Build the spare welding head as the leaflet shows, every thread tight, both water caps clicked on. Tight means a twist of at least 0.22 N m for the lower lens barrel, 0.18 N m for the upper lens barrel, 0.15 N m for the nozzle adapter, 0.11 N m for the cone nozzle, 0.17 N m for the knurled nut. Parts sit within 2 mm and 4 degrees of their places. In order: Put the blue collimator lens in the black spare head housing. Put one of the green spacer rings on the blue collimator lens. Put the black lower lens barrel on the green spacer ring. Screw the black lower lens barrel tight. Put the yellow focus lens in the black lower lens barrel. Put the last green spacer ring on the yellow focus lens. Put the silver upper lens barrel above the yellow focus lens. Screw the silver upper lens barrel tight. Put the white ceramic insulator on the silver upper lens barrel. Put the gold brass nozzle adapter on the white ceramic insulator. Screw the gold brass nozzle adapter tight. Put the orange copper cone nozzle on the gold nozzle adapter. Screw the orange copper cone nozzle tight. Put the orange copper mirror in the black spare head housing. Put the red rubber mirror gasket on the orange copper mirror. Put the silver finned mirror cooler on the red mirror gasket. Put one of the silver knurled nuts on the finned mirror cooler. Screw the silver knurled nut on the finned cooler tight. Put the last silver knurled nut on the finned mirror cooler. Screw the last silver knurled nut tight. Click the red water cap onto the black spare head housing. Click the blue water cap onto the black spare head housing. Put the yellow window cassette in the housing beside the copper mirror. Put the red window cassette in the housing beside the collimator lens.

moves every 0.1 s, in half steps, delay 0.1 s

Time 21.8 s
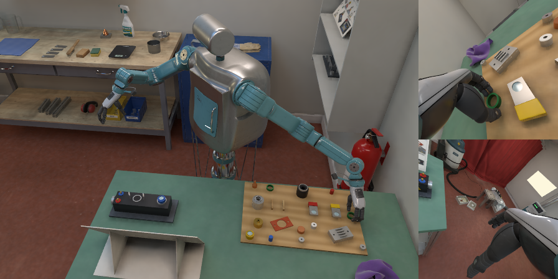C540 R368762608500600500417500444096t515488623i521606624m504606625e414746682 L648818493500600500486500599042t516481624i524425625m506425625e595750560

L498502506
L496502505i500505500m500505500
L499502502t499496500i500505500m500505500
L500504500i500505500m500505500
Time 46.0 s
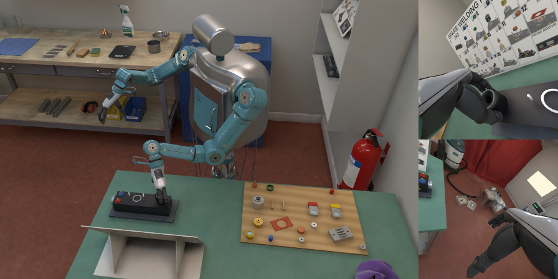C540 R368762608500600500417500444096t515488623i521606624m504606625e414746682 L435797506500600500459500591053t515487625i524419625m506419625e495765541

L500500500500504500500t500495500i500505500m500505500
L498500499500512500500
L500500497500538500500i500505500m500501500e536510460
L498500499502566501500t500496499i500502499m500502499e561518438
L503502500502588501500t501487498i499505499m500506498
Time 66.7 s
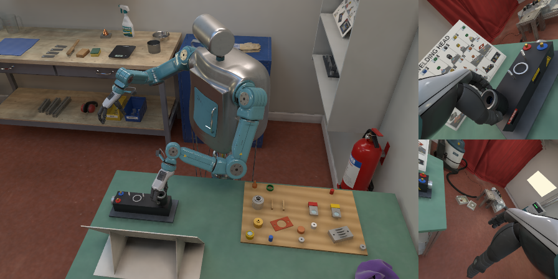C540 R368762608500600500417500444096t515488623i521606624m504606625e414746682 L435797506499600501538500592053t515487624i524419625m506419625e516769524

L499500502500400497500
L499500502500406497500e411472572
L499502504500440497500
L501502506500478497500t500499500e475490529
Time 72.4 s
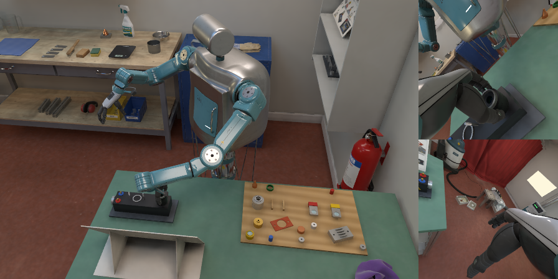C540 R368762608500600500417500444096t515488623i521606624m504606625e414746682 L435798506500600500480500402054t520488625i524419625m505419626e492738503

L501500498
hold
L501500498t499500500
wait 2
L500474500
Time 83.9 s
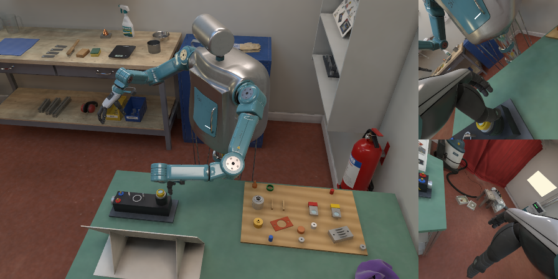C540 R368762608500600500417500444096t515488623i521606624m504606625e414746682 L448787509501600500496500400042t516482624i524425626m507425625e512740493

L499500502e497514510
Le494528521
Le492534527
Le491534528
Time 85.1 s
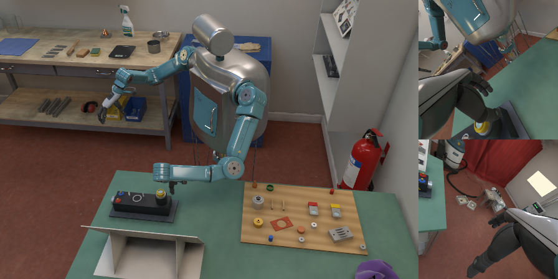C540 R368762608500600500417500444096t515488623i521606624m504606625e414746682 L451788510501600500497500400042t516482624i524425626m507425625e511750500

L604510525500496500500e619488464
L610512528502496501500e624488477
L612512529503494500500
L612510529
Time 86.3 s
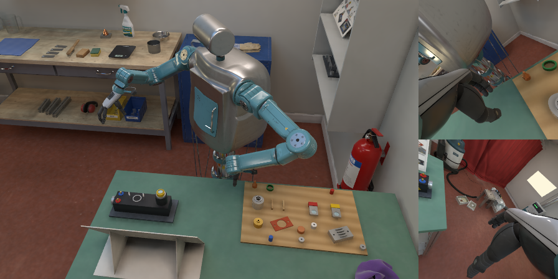C540 R368762608500600500417500444096t515488623i521606624m504606625e414746682 L520794527501600500507500400042t516482624i524425626m507425625e574710489

L608510524500494500500
L610510525500494500500
L611512523500496500500
L609518526500496500500
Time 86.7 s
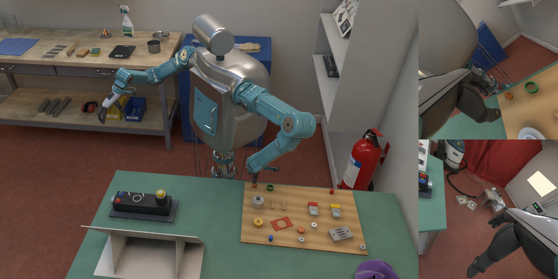C540 R368762608500600500417500444096t515488623i521606624m504606625e414746682 L543796532500600500511500401042t516482624i524425626m507425625e567686487

L603526524500496500500
L578532520500496500500
L549536512
L524524506501498498500
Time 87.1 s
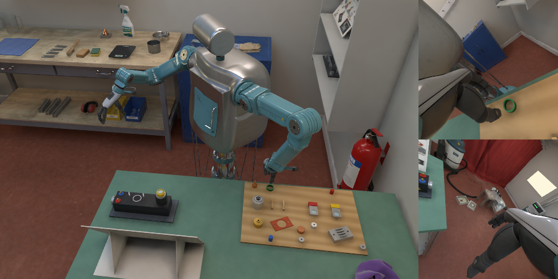C540 R368762608500600500417500444096t515488623i521606624m504606625e414746682 L561802537499600500514500401042t516482624i524425626m507425625e573687489

hold
hold
L500500500
hold
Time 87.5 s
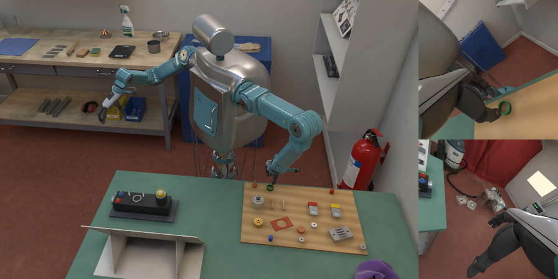C540 R368762608500600500417500444096t515488623i521606624m504606625e414746682 L563804537500600500515500401042t516482624i524425626m507425625e575690490

hold
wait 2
L501520498
L501540496
L501550496
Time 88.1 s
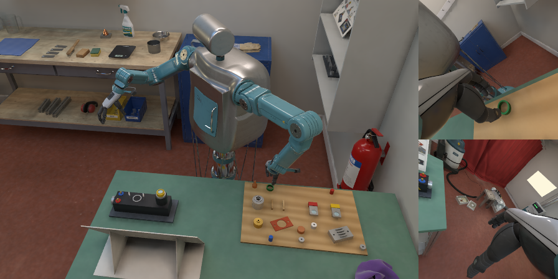C540 R368762608500600500417500444096t515488623i521606624m504606625e414746682 L563806537500600500515500401042t516482624i524425626m507425625e575692489

L500550497
L500540497
L501526498498500499500
hold
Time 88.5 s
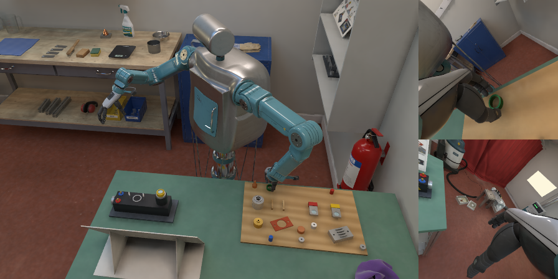C540 R368762608500600500417500444096t515488623i521606624m504606625e414746682 L563816537500600501515501401042t516482624i524425626m507425625e577702490

hold
L500500500
hold
Lt499497500i500503500m500503500
L500502500t499495500i500506500m500505500
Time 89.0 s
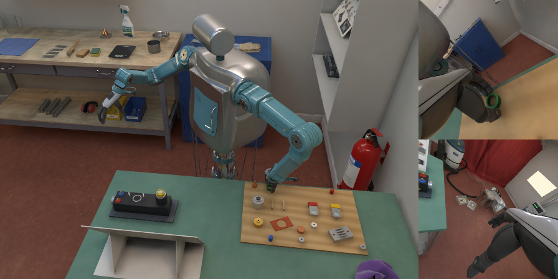C540 R368762608500600500417500444096t515488623i521606624m504606625e414746682 L564818536500600500515500401042t516482624i524425626m507425625e577703490

Lm500505500
L500502500t500496500i500506500m500505500
L500502500t500496500i500506500m500505500
L500504500t500501500i500503500m500501500
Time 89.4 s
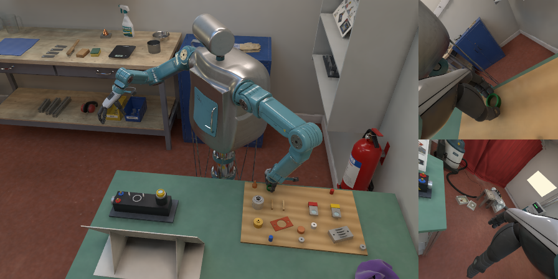C540 R368762608500600500417500444096t515488623i521606624m504606625e414746682 L564818536500600500515500401032t515477624i524430626m507430625e577704490

L498504499t501494499i500503499m500503499
L498504499t501486497i499505498m500505498
L498500499t502480495i499508498m499508497
L494476498
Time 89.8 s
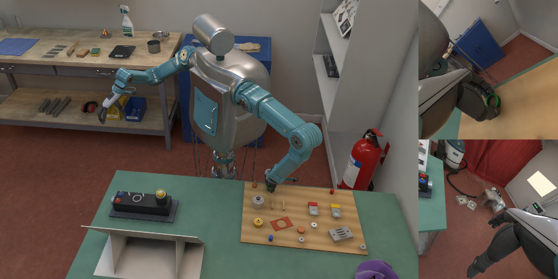C540 R368762608500600500417500444096t515488623i521606624m504606625e414746682 L563818536500600500515500401030t515477624i524433625m507432625e577704490

L482452496t502482495i499510498m500509497
L450442489i498511497
L419448483e479464491
L402458477e483482492
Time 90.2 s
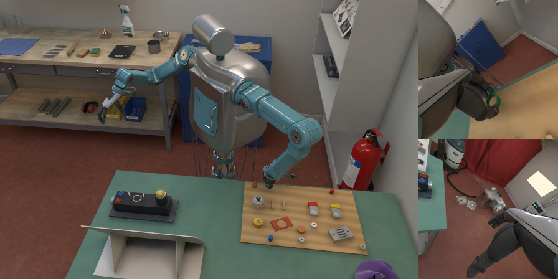C540 R368762608500600500417500444096t515488623i521606624m504606625e414746682 L558810535500600500515500401028t515475624i525432626m506432625e575697489

L397468476e492500494
L394472473
L394472476
L393472475
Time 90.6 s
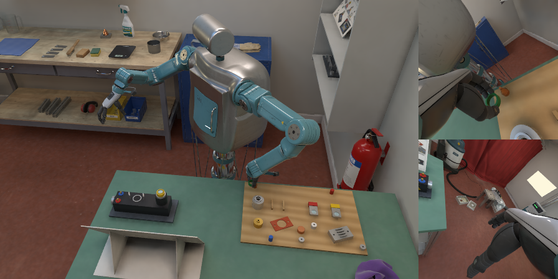C540 R368762608500600500417500444096t515488623i521606624m504606625e414746682 L537802530501600500515500401028t515475624i524433626m506432625e573696488

L396474475
L396474475
L396474475
L394472476
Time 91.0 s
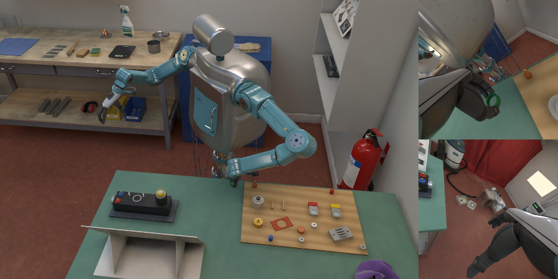C540 R368762608500600500417500444096t515488623i521606624m504606625e414746682 L514797525501600500515500401028t515475624i524433626m506432625e574712489

L393472475
L396472475
L396474475
L394474476
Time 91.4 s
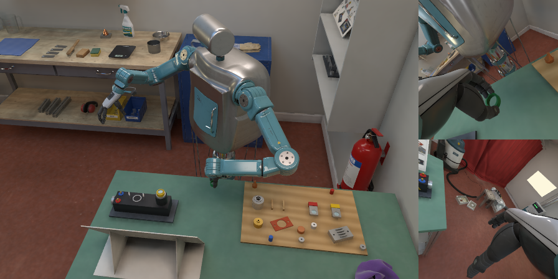C540 R368762608500600500417500444096t515488623i521606624m504606625e414746682 L492790519501600500515500401028t515475624i524433625m506432625e561735490

L394472476
L394472476
L396472475
L396472475
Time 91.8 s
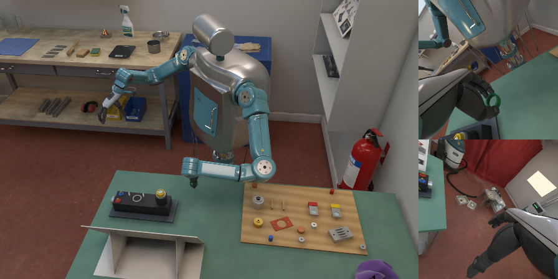C540 R368762608500600500417500444096t515488623i521606624m504606625e414746682 L469785514501600500515500401028t515475624i524433625m506432625e538744490

L396474475
L394480476
L400490478
L425508482
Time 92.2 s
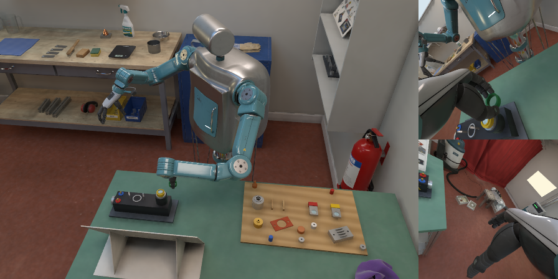C540 R368762608500600500417500444096t515488623i521606624m504606625e414746682 L447779509501600501515501401028t515475624i524433625m506432625e514742493

L456522488
L481518492
L494508498
hold
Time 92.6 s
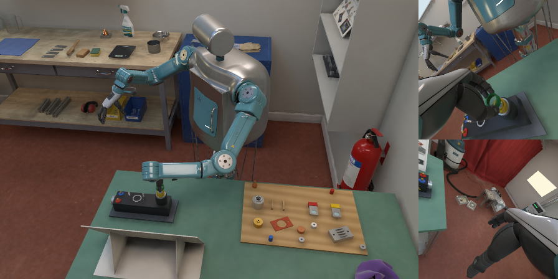C540 R368762608500600500417500444096t515488623i521606624m504606625e414746682 L435782506501600501515500401028t515475624i524433625m506432625e503739496

hold
hold
hold
hold
L501512498501500498500
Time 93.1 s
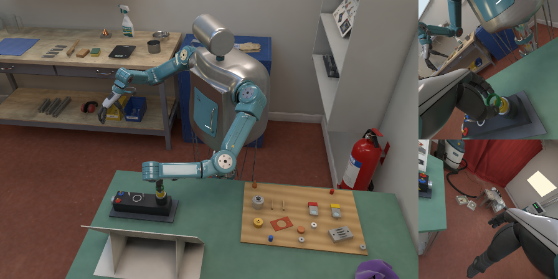C540 R368762608500600500417500444096t515488623i521606624m504606625e414746682 L435782506500600500515500401028t515475624i524433625m506432625e503739496

L501522498502500497500
L500524500
L497516500501500498500
L500512500
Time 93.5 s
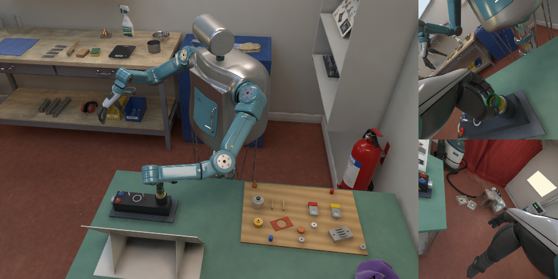C540 R368762608500600500417500444096t515488623i521606624m504606625e414746682 L435786506502600501515501401028t515475624i524433625m506432625e502740497

L500510500
L500508500
hold
hold
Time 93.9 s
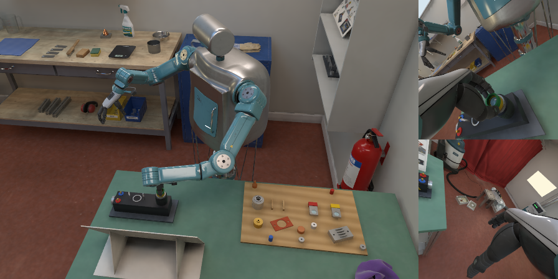C540 R368762608500600500417500444096t515488623i521606624m504606625e414746682 L435788506502600501515501401028t515475624i524433625m506432625e502741498

L500500500500504500500t500491498i499505499m500504499
L500500500502506501500t500499500i500501500m500501500
Lt500501500i500499500m500499500
L500500500500502500500t500501500i500498500m500498500
Lt500502500i500497500m500497500
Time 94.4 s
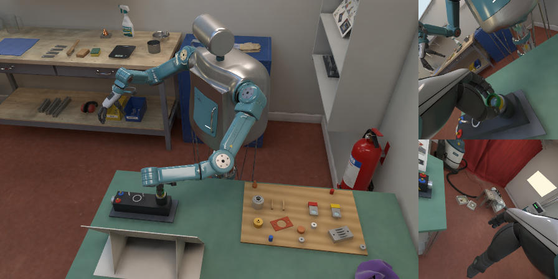C540 R368762608500600500417500444096t515488623i521606624m504606625e414746682 L435788506502600502512502401030t515477624i525432626m506432625e501740498

Lt500502500i500497500m500497500
Lt500504500i500496500m500496500
Lt500502500i500496500
L500498500i499498500m500499500
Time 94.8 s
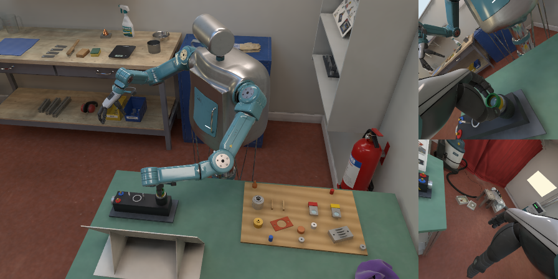C540 R368762608500600500417500444096t515488623i521606624m504606625e414746682 L435788506502600502512502401036t515479624i525428626m506428625e501740498

L504478501500502500500t500505500i499494500m500494500
L513454500500504500500t500510500i500490500m500490500
L547458501500506500500
L584478502500508500500e583510465
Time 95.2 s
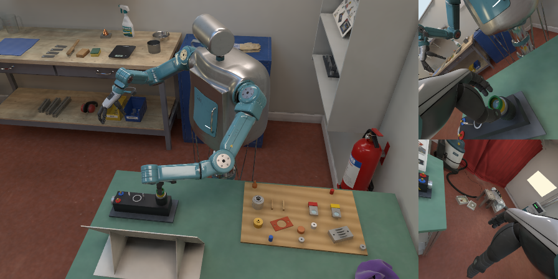C540 R368762608500600500417500444096t515488623i521606624m504606625e414746682 L436783506502600502510501401048t515484624i524422626m507422625e502739497

L606500504500510500500
L610514505500508500500
L609522506500508500500
L609522506501510498500
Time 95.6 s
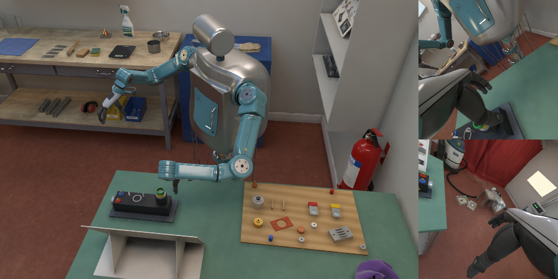C540 R368762608500600500417500444096t515488623i521606624m504606625e414746682 L456781507501600500505500400059t515490624i524416626m507416625e522742491

L609522504503510500500
L609522504503508500500
L610522505500508500500
L609522506500510500500
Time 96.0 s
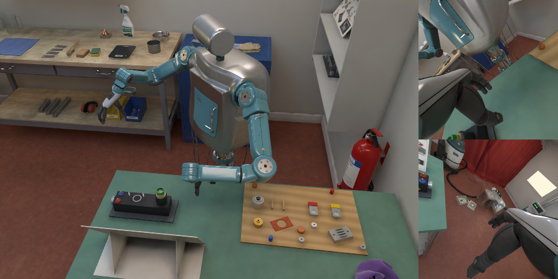C540 R368762608500600500417500444096t515488623i521606624m504606625e414746682 L479786508501600501498501400059t515490624i524416626m507416625e544741489

L608522505500510500500
L606522504501508498500
L608520505501508498500
L608520505500508500500
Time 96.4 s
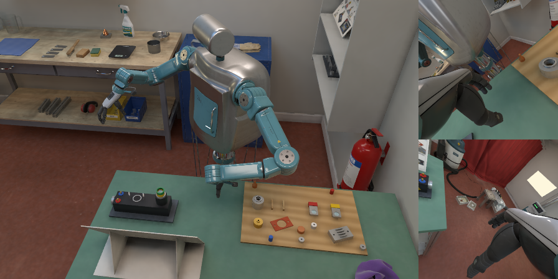C540 R368762608500600500417500444096t515488623i521606624m504606625e414746682 L503791509501600500492500400059t515490624i524416626m507416625e565729488

L608520505500510500500
L608520505500510500500
L606520504500508500500
L602520503500508500500
